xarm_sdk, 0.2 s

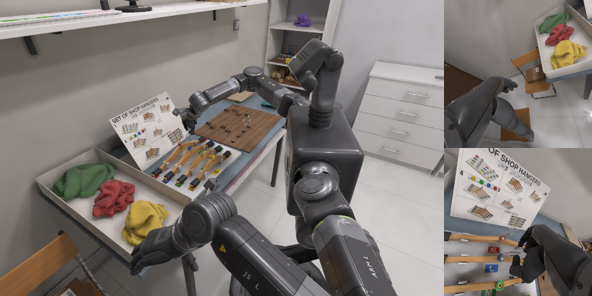R 526 -318 197, 0 0 -100, 67 -74 0, 10, tips 18 29 106, 18 65 108, 7 44 74, -10 40 66, -21 39 60. L 356 383 293, 0 0 -100, -100 0 0, 96, tips 15 12 123, 21 -106 124, 4 -106 125, -13 -107 122, -28 -104 102. Base. Camera 186 653 806, 15 -81 -57, -98 -18 0
right.set_servo_cartesian([526.3, -317.9, 197.1, -179.9, 0.1, 42.3])
right.set_gripper_position(90)
right.move_thumb(17.6, 29.0, 106.2)
right.move_index(17.5, 64.5, 107.5)
right.move_middle(6.6, 44.0, 73.7)
right.move_ring(-10.0, 40.3, 65.9)
right.move_little(-21.1, 39.1, 59.8)
left.set_servo_cartesian([355.6, 382.6, 293.3, 179.8, -0.2, -90.0])
left.set_gripper_position(850)
left.move_thumb(15.1, 12.0, 123.1)
left.move_index(21.1, -105.7, 124.2)
left.move_middle(4.0, -106.2, 125.3)
left.move_ring(-12.5, -106.9, 121.5)
left.move_little(-28.1, -104.4, 102.2)
base.move(0.0, 0.0, 0.0)

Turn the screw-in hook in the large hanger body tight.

right.set_servo_cartesian([527.0, -318.7, 197.5, -179.9, 0.1, 70.8])
right.set_gripper_position(92)
right.move_thumb(17.7, 29.0, 106.2)
right.move_index(17.0, 64.4, 107.5)
right.move_middle(6.6, 44.0, 73.8)
right.move_ring(-10.2, 40.4, 65.0)
right.move_little(-20.8, 39.1, 59.9)
left.set_servo_cartesian([355.4, 382.1, 293.6, 179.8, -0.2, -90.0])
base.move(0.1, -0.2, 0.0)
